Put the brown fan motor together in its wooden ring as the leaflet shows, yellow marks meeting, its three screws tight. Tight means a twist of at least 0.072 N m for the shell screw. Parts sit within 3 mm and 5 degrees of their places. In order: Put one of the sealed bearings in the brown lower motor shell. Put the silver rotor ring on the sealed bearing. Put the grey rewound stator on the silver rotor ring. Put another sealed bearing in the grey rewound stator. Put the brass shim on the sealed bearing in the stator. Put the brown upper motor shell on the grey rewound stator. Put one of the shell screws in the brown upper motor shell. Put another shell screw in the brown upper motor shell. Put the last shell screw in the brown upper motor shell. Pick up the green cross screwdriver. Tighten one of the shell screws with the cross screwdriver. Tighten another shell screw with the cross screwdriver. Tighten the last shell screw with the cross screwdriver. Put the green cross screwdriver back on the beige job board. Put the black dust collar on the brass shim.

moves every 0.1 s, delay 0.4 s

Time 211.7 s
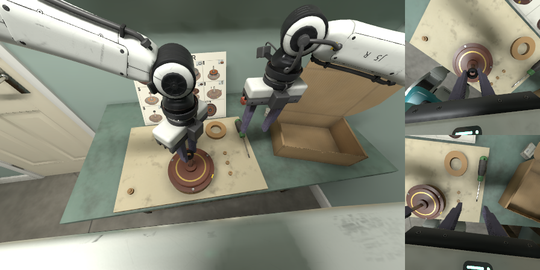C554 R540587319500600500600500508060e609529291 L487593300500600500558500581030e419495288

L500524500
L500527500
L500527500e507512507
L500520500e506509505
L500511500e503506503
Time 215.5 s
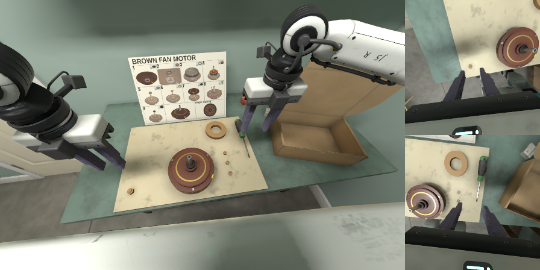C554 R540587319500600500600500508060e609529291 L436587288500600500600500508043e370508252

hold
hold
hold
hold
hold
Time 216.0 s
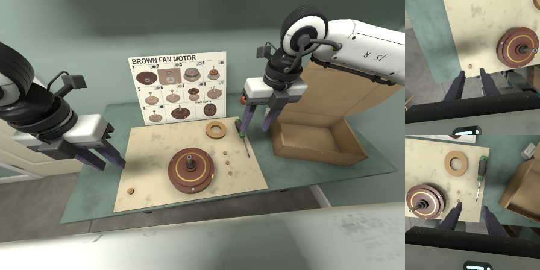C554 R540587319500600500600500508060e609529291 L436587288500600500600500508043e370507252

done
